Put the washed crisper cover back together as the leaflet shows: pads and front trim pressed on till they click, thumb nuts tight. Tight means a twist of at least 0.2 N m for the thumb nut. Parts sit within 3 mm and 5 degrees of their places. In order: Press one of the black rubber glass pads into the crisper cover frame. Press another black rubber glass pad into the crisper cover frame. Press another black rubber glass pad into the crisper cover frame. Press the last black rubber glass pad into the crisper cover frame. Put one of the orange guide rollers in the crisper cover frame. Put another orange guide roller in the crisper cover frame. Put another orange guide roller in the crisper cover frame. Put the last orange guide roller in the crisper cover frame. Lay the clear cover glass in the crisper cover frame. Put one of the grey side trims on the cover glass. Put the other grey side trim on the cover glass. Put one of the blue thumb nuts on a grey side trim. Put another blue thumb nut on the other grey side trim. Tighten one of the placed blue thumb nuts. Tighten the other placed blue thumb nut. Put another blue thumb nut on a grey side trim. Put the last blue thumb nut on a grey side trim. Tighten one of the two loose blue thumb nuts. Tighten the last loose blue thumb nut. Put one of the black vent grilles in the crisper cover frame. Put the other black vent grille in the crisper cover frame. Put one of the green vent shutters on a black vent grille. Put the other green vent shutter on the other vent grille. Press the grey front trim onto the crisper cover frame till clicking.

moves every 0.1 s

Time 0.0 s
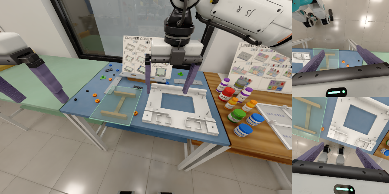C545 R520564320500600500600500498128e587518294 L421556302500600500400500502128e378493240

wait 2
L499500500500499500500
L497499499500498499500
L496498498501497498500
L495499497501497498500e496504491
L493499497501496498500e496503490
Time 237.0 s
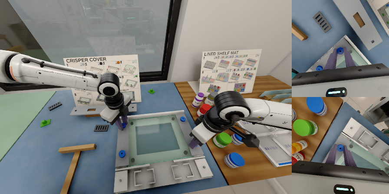C545 R555616290500600500410500456025e625547265 L471616312500600500555500583026e405520293

R500499500500553499500e499500501 L500499500500553500500e499503500
R500499500500553499500 L500499500500553500500
R500499500500553499500 L500499500500553500500e497500499
R500499500500553499500 L500499500500553500500
R500499500500553499500 L500499500500553500500
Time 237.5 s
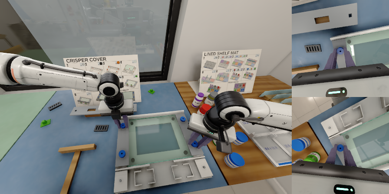C545 R555616290500600500410500544025e625548264 L471616312500600500600500508026e404522293

R500499500500553499500e499500501 L500499500500553499500e498502499
R500499500500553499500 L500499500500553500500
R500499500500553499500 L500499500500553500500
R500499500500542499500 L500499500500541499500e498501499
R500499500500520499500 L500499500500520500500
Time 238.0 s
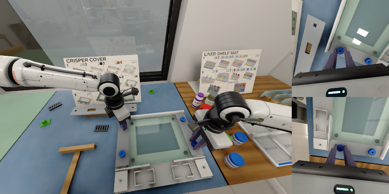C545 R555616290500600500493500600025e625550264 L471616312500600500557500418026e403523293

hold
hold
R500499500500500500514 L500499500500500500515
R500499500500500500509 L500499500500500500508
hold
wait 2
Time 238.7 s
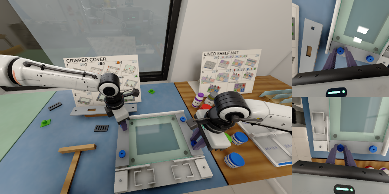C545 R555616290500600500497500600025e625550264 L471616312500600500553500415034e403523293

hold
hold
hold
R500500499500496500500 L500500500500496500500
R500500499500478500500 L500500500500478500500
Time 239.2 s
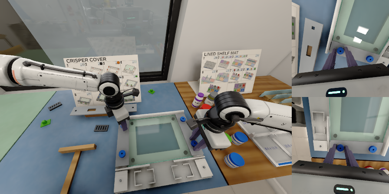C545 R555616290500600500495500600034e625550264 L471616312500600500555500417034e403523293

R500500500499458500500 L500500500500458500500
R500500500499449500500e500495502 L500500500500449500500e501496500
R500500500500448500500 L500500500500448500500
R500500500500448500500 L500500500500448500500
R500500500500448501500 L500500500500448500500e502496500
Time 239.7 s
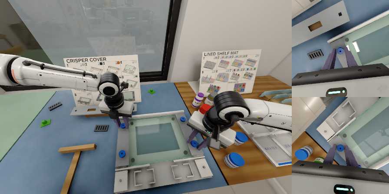C545 R555616290501600500418501558034e625548265 L471616312500600500600500492034e403523293

R500500500500448501500 L500500500500448500500
R500500500500447500500 L500500499500447500500
R500500500500447500500e500495501 L500500499500447500500e502497500
R500500500500448500500 L500500500500448500500
R501500500500448500500 L500500500500448500500e502495500
